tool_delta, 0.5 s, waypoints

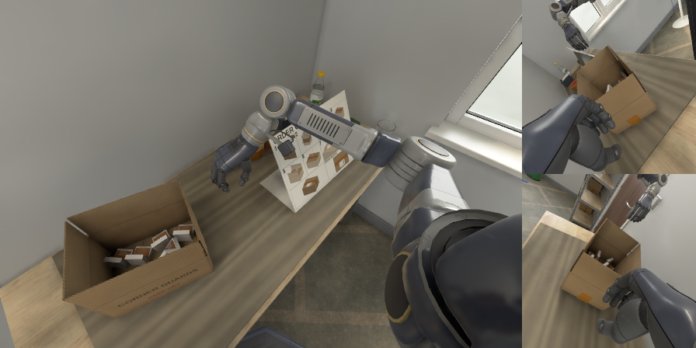R -69 482 367, -5 100 -5, -92 -6 -39, 25, tips 15 27 125, 21 67 126, 5 67 125, -12 67 121, -28 70 109. L -566 484 129, 6 100 4, -89 7 -45, 25, tips 15 -27 124, 21 -66 125, 4 -66 125, -13 -67 121, -28 -69 109. Base. Head -20 50. Camera 764, 0 77 64, 100 0 0

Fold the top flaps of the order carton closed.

R500489502499498493501t500499500i500501500m500500500r500500500l500500501 L501500500500500500499t500501500r500500501l500500500 B500500500 E499500
